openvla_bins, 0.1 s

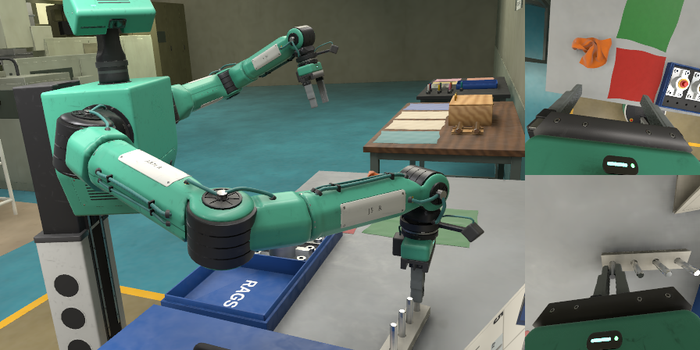R 292 222 878, 6 96 28, -44 27 -86, 11. L 185 -239 1507, 30 94 16, -40 28 -87, 110. Base. Camera 526, -7 -96 -27

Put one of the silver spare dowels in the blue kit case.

128 126 128 128 128 128 0 128 128 128 128 128 128 255 128 128 128
